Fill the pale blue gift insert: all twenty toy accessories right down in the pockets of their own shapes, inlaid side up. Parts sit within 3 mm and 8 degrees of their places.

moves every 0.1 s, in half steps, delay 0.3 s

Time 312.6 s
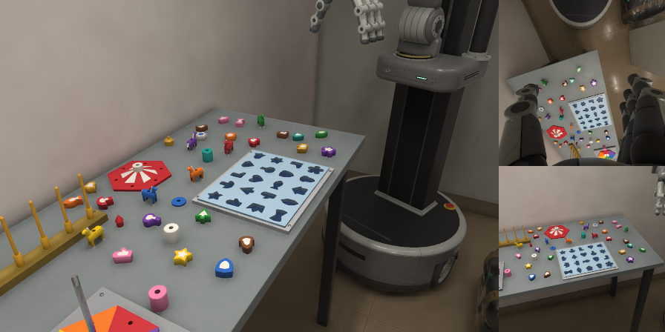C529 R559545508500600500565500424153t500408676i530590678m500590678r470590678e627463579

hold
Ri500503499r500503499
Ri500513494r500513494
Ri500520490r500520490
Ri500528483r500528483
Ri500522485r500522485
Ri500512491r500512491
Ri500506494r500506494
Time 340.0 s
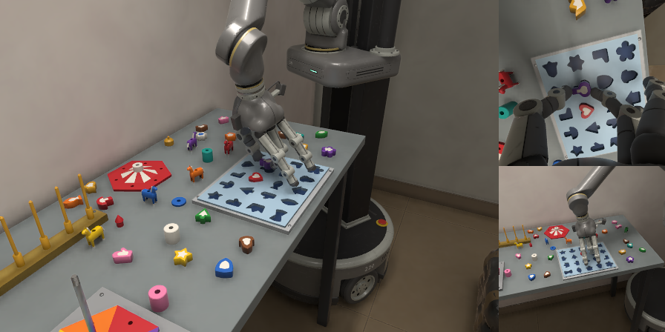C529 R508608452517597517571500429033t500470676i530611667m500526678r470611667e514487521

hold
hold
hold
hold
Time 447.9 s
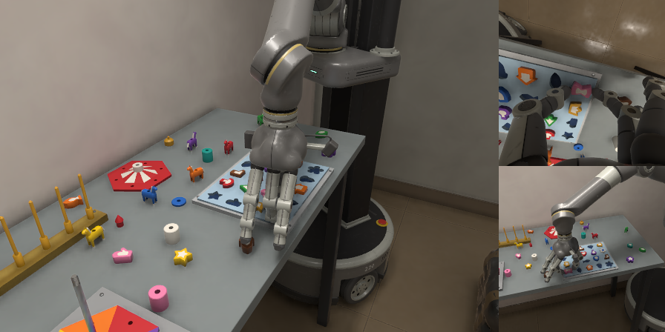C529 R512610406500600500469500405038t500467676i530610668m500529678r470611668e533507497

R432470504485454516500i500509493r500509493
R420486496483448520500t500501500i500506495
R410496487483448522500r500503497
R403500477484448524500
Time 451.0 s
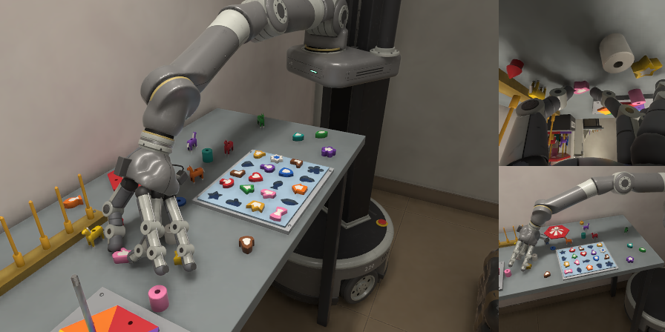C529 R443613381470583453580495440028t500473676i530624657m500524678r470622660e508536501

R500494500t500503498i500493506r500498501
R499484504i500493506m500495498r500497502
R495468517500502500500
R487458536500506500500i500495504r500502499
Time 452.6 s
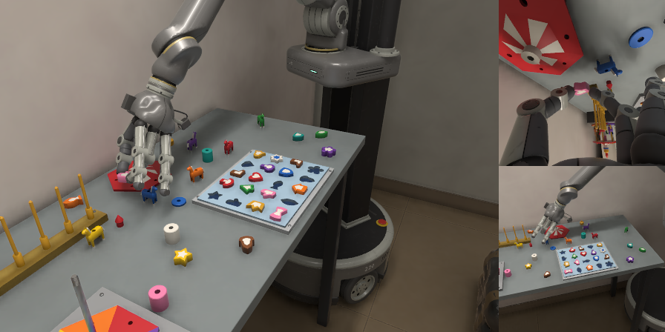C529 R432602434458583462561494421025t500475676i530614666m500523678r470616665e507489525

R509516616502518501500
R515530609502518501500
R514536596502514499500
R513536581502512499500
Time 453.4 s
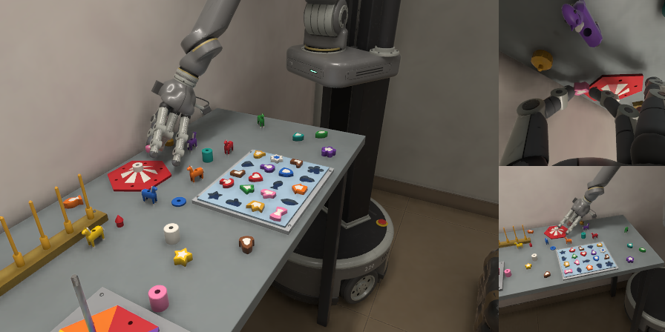C529 R435609479451583472542494409025t500475676i530614666m500523678r470616665e522475529

R500502500
hold
hold
R500506500
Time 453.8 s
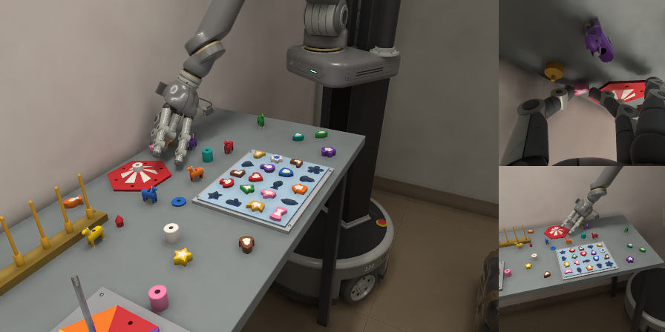C529 R436611483450583473540495409025t500475676i530614666m500523678r470616665e524475527

R501512498
R500510500500502500500
hold
hold
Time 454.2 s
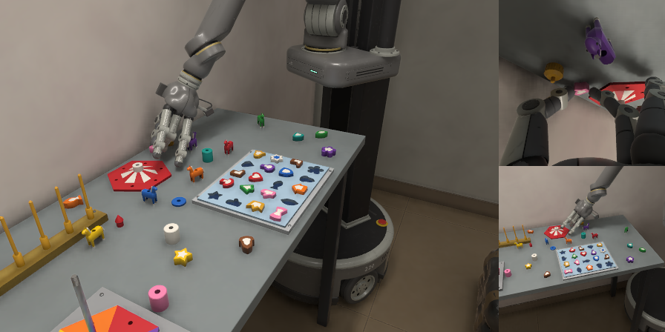C529 R436613483450583474540495408025t500475676i530614666m500523678r470616665e524476527

hold
R500500500t500502500m500496499
R500498500t500501500m500499500
Rt500499500m500501500
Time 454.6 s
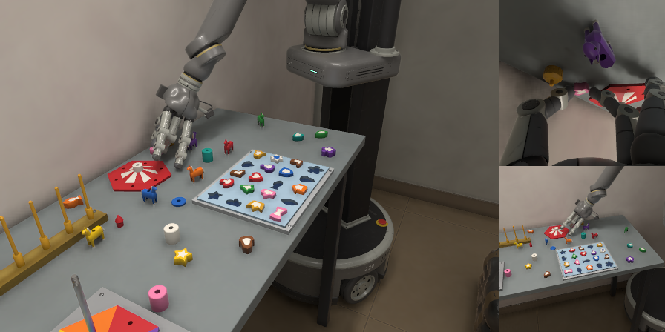C529 R436613483450583474539495408025t500475676i530614666m500523678r470616665e524476525

R500498500501500498500t500498500m500502500
R500492500504498493500t500496500m500503500
R498486499508498488500t500495500m500504500
R494482500511500485500t500493500i500505496m500508500r500504497
R494480498515500479500t500494500i500508494r500506495e439496571
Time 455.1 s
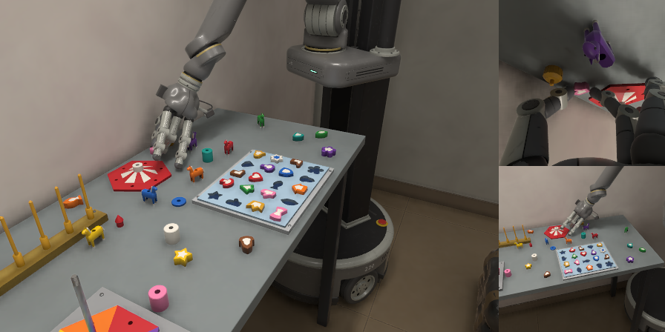C529 R436613483451583474539495408028t500474676i530614666m500525678r470616665e524476526

R495478496515500477500i500508493e445504556
R497478497514500475500i500506495r500505495e458510533
R499486498511500476500i500504496r500504496
R499496496508500480500r500504496
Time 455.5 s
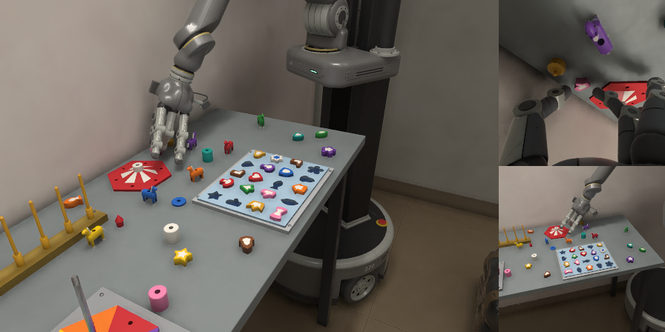C529 R436610483460590482539499408041t500467676i530618663m500531678r470618663e513474539

R498500499504500487500
Rr500505496
R502500501500500500500
Rr500505496
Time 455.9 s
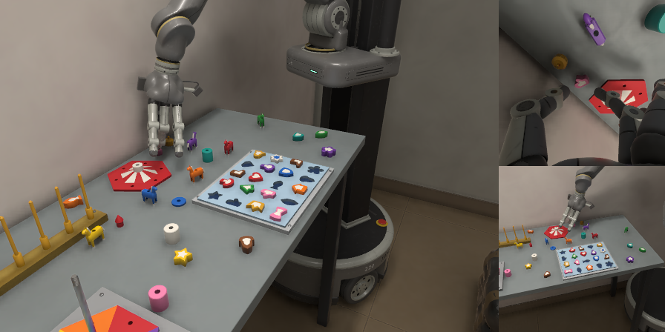C529 R436607483476596490539500408045t500465676i530623658m500533678r470620662e505476544

Rr500502498
hold
Rr500501499
hold
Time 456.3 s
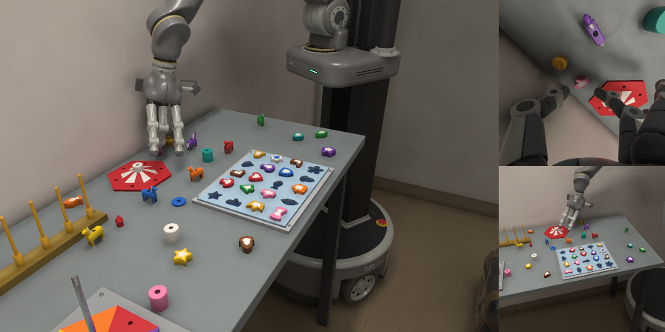C529 R436607483478597490540500408045t500465676i530624657m500533678r470624658e504477545

Rr500503497
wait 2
R500512500500506500500t500505500m500494500r500502498
R502524501500510500500
R502528501t500505500m500494500
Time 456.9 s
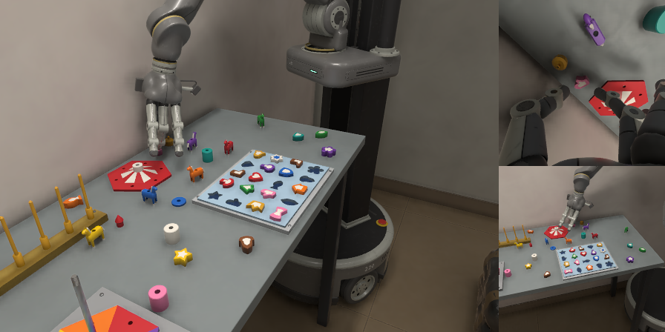C529 R436607483478597490539500408045t500465676i530624657m500533678r470623659e504477545

R500524500500502500500t500505500m500494500
R500514500t500505500m500494500
R500508500t500505500m500494500
R500502500t500505500m500494500
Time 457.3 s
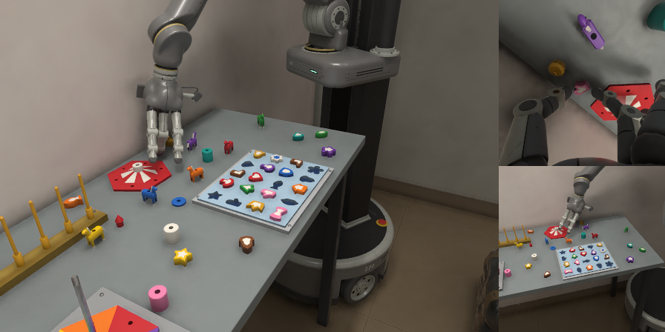C529 R436612483477597492535500406034t500470676i530624657m500527678r470622660e503479542

R504498499t500501500m500497499
R520490496t500503499i500497503m500494498r500500499
R542482492i500495504r500498502
R568468483t500505498i500494505m500494498r500497502
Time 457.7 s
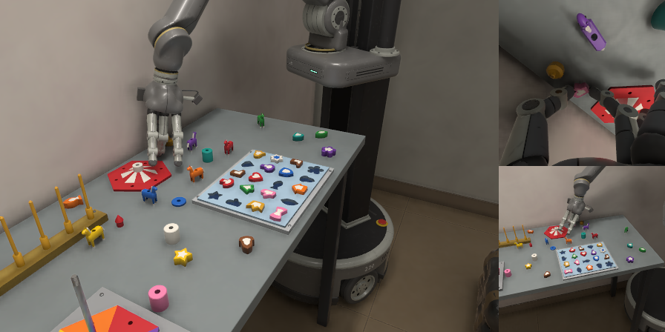C529 R436613483477597492535500406026t500474676i530624657m500523679r470622660e503480542

R588460472i500493506r500499501
R600458461
R604464452t500504499i500493505r500501499
R599480442
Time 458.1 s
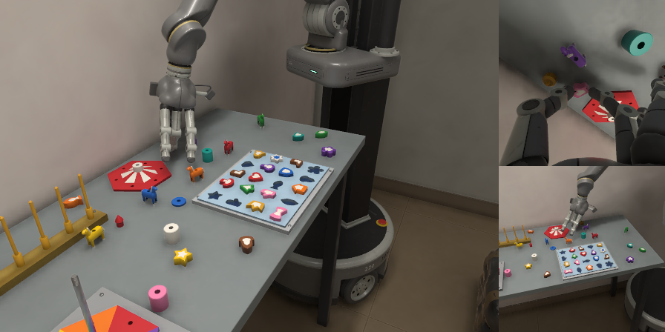C529 R447608480477597491535500406025t500474676i530619661m500522678r470617664e509475542

R589494433
R580500424i500498501m500493498r500498501
R571500417r500497502
R561502410r500496503
